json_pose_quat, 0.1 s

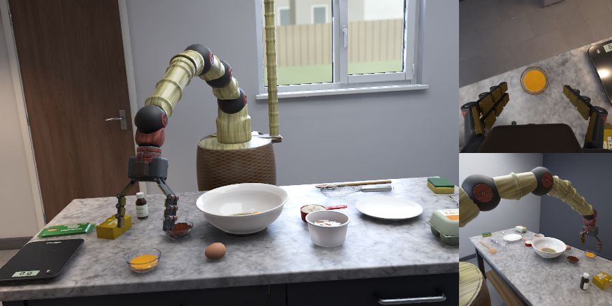R 895 -258 1000, 35 -10 -93, -29 -96 0, 121. Camera 1870 -33 1401, -98 0 -22, 2 100 -6
{"arm": {"position": [0.895, -0.258, 1.000], "rotation": [0.024, 0.973, -0.142, 0.182], "gripper": 0.121}}

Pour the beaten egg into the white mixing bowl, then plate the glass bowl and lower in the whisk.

{"arm": {"position": [0.896, -0.259, 0.995], "rotation": [0.024, 0.971, -0.142, 0.189]}}
